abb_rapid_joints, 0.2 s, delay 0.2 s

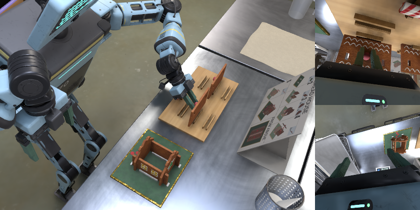R joints 170 55 -102 100 -52 115 -129, 379 -310 427, 1 0 -100, 0 100 0, 110. L joints 104 63 -94 128 33 -67 78, 532 268 78, 70 -1 -71, 1 100 0, 20. Torso joints 420. Base. Camera 767 -546 1045, -29 57 -77, 85 52 7
T_ROB_R: MoveAbsJ [169.6,54.6,-101.9,100.4,-52.0,115.3,-128.8], vmax, fine, tool0;
T_ROB_R: g_MoveTo 110.0;
T_ROB_L: MoveAbsJ [103.5,62.9,-93.7,127.6,33.2,-67.0,77.7], vmax, fine, tool0;
T_ROB_L: g_MoveTo 19.9;
Set_torso [420.0];
Set_base [0.0,0.0,0.0];

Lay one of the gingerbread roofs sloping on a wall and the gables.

T_ROB_R: MoveAbsJ [169.5,54.7,-101.9,100.4,-52.1,115.3,-128.8], vmax, fine, tool0;
T_ROB_L: MoveAbsJ [112.6,57.0,-90.0,128.1,46.4,-79.6,81.3], vmax, fine, tool0;
T_ROB_L: g_MoveTo 14.0;
Set_base [-0.2,0.2,0.0];
